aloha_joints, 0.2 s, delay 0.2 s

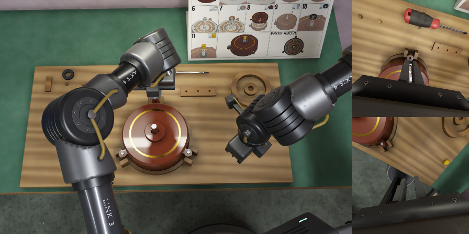R joints 124 11 -98 129 -66 25 3, 359 -65 178, -1 0 -100, 47 -88 -1, 21. L joints 114 5 -124 78 -64 30 -32, 596 101 110, 0 0 -100, -26 -97 0, 8. Torso joints 696. Base. Camera 143 167 1088, 35 -10 -93, -27 -96 0
[1.987, 0.083, -2.157, 1.356, -1.113, 0.519, -0.561, 0.07, 2.160, 0.185, -1.716, 2.250, -1.160, 0.429, 0.056, 0.19, 0.696, 0.000, 0.000, 0.000]

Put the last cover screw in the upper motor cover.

[1.974, 0.085, -2.161, 1.357, -1.107, 0.508, -0.561, 0.00, 2.160, 0.184, -1.716, 2.249, -1.160, 0.430, 0.055, 0.19, 0.696, 0.000, 0.000, 0.000]
